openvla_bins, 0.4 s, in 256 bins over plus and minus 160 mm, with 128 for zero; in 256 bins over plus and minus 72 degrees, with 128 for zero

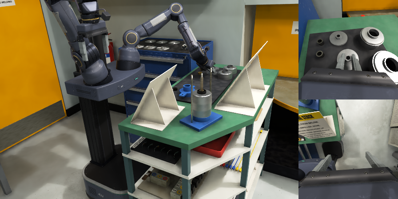R -210 -181 1000, 7 91 42, -54 39 -75, 110. L 429 -201 1735, 59 38 71, 66 27 -70, 20. Base. Camera 1453, -7 -91 -42

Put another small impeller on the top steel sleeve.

128 128 128 128 128 128 255 126 109 118 128 129 128 0 128 128 128
